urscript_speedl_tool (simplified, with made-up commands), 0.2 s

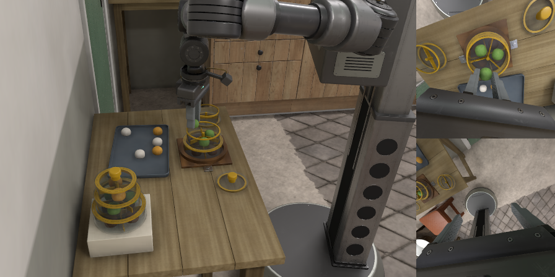R 115 353 1356, 0 100 0, 9 0 100, 110. L -27 588 982, -1 100 0, -35 0 -94, 27. Base. Camera 687, 1 55 84, 100 -2 0

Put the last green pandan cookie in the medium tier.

right: speedl(in_tool([0.000, 0.000, 0.000, 0.00, 0.00, 0.00]), a=5)
right: rq_move(0)
left: speedl(in_tool([0.005, -0.001, 0.017, 0.00, 0.00, 0.00]), a=5)
left: rq_move(198)
set_base([0.000, 0.000, 0.00])
